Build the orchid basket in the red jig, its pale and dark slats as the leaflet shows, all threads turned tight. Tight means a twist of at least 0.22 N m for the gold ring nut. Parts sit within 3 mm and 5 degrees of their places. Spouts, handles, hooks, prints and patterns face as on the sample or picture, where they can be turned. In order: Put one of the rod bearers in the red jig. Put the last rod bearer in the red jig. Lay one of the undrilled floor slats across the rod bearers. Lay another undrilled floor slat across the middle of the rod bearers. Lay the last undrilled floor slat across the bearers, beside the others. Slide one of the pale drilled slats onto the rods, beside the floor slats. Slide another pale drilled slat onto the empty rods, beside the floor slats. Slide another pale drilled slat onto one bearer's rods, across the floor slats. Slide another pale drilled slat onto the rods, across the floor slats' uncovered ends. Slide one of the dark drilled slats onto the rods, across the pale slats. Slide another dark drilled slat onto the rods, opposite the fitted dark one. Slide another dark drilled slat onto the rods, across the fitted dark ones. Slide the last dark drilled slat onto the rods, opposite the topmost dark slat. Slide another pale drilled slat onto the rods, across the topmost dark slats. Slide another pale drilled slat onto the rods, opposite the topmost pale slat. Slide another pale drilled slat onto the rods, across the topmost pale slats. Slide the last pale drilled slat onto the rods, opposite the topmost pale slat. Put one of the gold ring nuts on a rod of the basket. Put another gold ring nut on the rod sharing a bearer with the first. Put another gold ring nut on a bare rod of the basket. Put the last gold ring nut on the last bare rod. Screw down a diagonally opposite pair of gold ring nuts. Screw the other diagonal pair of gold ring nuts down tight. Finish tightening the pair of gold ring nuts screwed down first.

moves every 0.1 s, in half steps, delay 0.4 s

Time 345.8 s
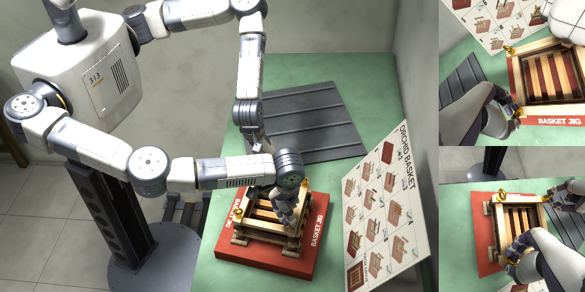C545 R518757429522588458471547583007t514535624i523560625m506554622r490541561l478540555e439691424 L497757479453588504412453493011t515466624i523440625m506441624r490458558l478459553e504659547

R496470491500380500500i501503501m500507502r500500502l500500502 L494470510499380502500i500498500e498478508
R495466488498374499500m500503501r500500502 L491466508499376502500t500502500
R496472486500376500500 L489470507500378500500i500499501m500498501r500500502l500500503
R501482487500376500500 L488482505502376501500t500502501r500503504l501501503
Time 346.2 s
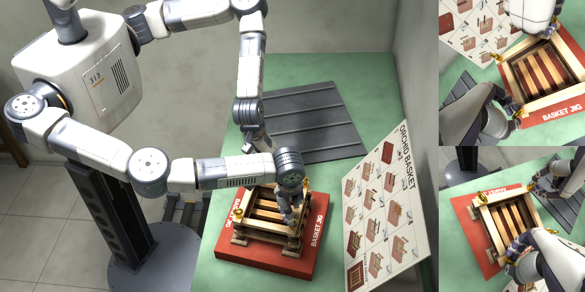C545 R518756430518588457480546586011t515534624i523561625m507559624r490540563l478540557e439691424 L497756480454588508411454503011t515467624i523440624m506441624r490458558l478459552e504659548

R505494487500378500500l501499501 L487494502502378501500m500498501r500501506l500501502e499496495
R509498489500376500500 L488502500502376501500l501502503e500500493
R510500490500378500500 L489500496500378500500i500499500r500499503e500500493
R511500493500376500500 L490500494500376500500r500500502l501501503e500502496
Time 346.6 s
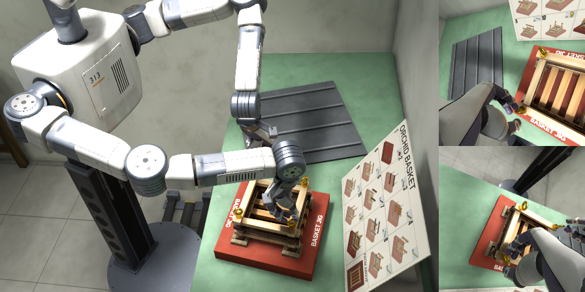C545 R518750428545588484423547543018t515531624i524564626m506564625r490540566l478540559e439688422 L496750480462588471438453437015t515468624i523438625m506438624r490458559l478460553e504656550

R510500494498376499500 L491500492499376502500r500500502e500502493
R513500498498376499500 L492500493499376502500e499496495
R514500499500376500500 L494500490500376500500l500499501
R514500504500378500500 L497500489500378500500
